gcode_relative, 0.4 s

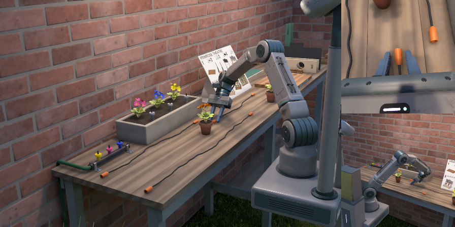R 518 -192 19, 0 64 -77, 100 0 0, 30. Base. Camera -313 1516 681, 51 -80 -31, -85 -52 -4

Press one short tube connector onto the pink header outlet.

G91 G1 X-0.1 Y0.4 Z-4.3 A0.0 B0.0 C0.0 S0.0
